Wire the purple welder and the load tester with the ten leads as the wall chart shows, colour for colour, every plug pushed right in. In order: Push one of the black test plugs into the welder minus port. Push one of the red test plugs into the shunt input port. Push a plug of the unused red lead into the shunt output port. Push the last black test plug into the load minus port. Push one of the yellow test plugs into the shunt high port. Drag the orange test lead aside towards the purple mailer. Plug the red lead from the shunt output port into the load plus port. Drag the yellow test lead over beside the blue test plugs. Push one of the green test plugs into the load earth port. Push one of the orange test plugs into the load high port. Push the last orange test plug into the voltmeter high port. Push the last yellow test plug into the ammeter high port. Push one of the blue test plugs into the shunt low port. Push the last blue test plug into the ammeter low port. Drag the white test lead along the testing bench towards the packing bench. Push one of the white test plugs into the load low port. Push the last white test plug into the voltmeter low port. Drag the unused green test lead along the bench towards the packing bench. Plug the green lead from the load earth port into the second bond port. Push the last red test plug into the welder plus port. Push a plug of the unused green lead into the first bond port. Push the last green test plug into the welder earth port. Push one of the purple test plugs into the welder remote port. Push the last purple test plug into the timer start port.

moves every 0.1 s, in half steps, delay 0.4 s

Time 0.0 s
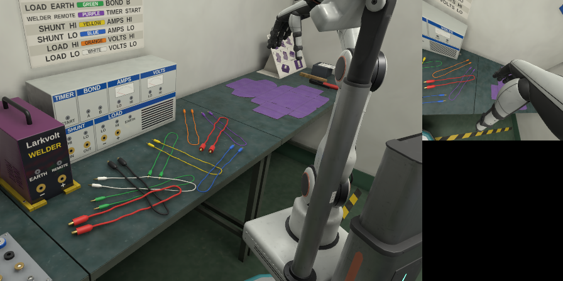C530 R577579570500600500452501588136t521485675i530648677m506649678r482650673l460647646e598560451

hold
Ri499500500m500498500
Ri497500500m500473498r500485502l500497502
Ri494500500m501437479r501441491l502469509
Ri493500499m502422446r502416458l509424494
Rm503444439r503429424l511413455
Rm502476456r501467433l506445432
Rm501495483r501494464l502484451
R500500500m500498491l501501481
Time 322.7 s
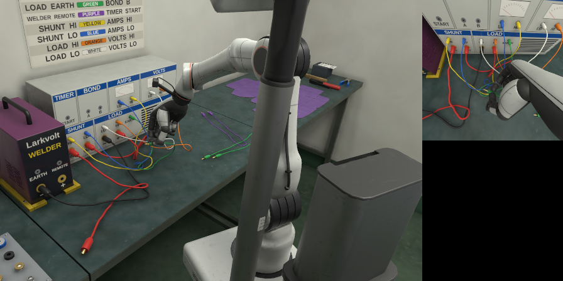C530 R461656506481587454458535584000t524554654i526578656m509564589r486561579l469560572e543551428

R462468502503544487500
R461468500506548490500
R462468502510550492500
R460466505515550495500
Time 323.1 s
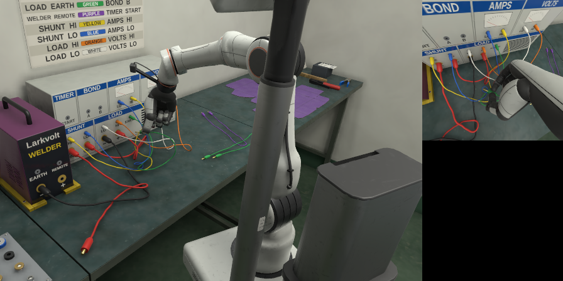C530 R453647510478589460489539592000t524554654i526578656m509564589r486561579l469560572e540552428

R460468506518548498500
R461472508521548502500
R461484510519542504500
R464498512518532506500
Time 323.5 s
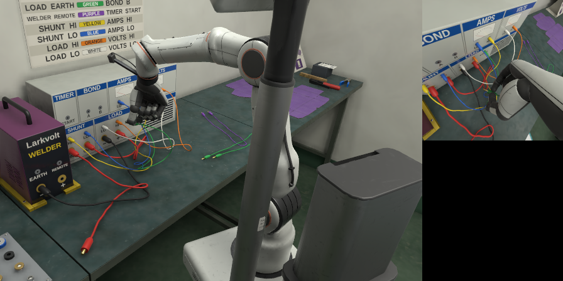C530 R444640512472593476527532591000t524554654i526578656m509564589r486561579l469560572e535552429

R474516512511518504500
R482524512505508503500
R493518508
R500506502t504520489i504482489r499501499
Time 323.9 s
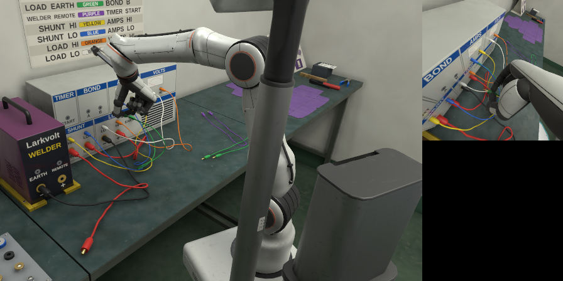C530 R435635515466594501555519581000t524554654i526578656m509564589r486561579l469560572e529554430

Rt504519490i503483490
Rt504515492i503486492m500500499l500500499
Rt503511495i501490495r500501498
Rt503510495r500501499
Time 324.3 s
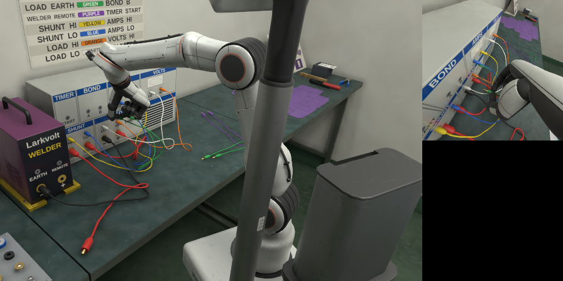C530 R431640518465593506560517578000t524554654i526578656m509564589r486561579l469560572e524556432

Ri500491495l501500500
Rm500500501r500500501l501500501
hold
hold
